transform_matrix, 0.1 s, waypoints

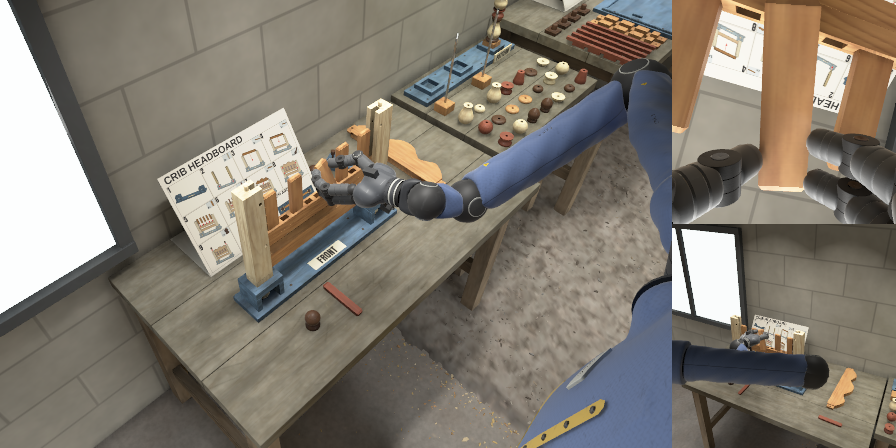R 798 -308 1046, 97 2 -25, -7 98 -20, 29, tips 0 -26 176, 15 25 178, -15 25 177. Base. Camera 198 408 1889, 42 -53 -74, -78 -63 1
matrix: -0.237 -0.066 0.969 0.798 -0.210 0.978 0.016 -0.308 -0.949 -0.200 -0.246 1.046; gripper: 0.029; thumb: 0.000 -0.026 0.176; index: 0.015 0.025 0.178; middle: -0.015 0.025 0.177
base: 0.000 0.000 0.000

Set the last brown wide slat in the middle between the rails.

matrix: -0.099 0.022 0.995 0.814 -0.097 0.995 -0.032 -0.317 -0.990 -0.100 -0.096 1.063; gripper: 0.014; thumb: 0.000 -0.014 0.172; index: 0.015 0.013 0.174; middle: -0.015 0.017 0.175
base: 0.000 0.000 -0.001
